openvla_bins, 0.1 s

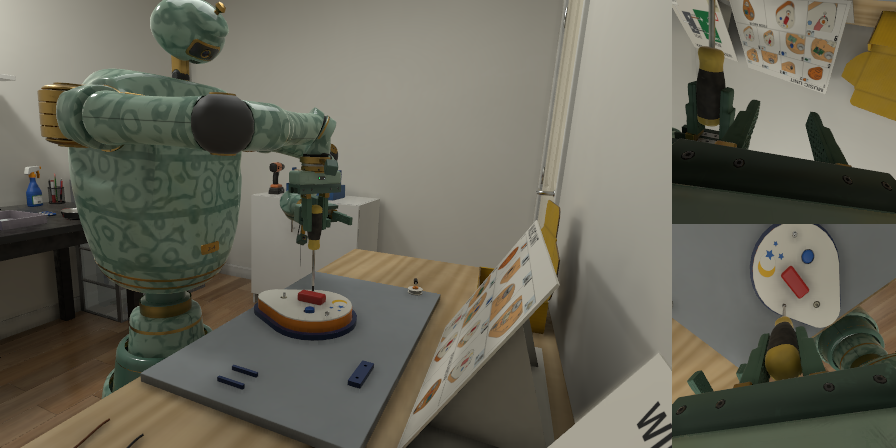R -48 2 884, -2 98 18, -79 9 -61, 29. L 4 -6 975, 59 23 -78, 81 -8 58, 56. Base. Camera 1150, 4 -98 -19

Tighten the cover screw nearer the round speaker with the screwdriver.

128 128 128 126 171 136 44 128 128 128 128 128 128 131 128 128 128
